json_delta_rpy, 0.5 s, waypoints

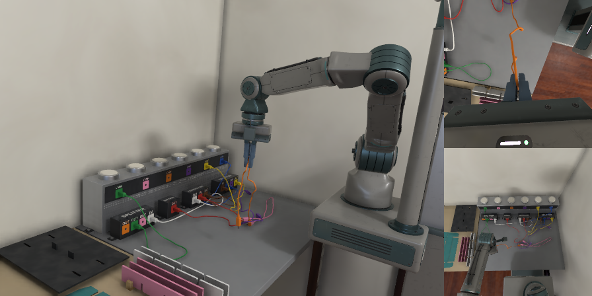R 359 277 290, 0 1 -100, -95 -32 0, 3. Camera -154 1229 573, 53 -82 -22, -83 -55 8

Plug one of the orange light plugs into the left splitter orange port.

{"arm": {"position": {"x": -0.3, "y": 0.1, "z": 0.3}, "grip": 0.00}}
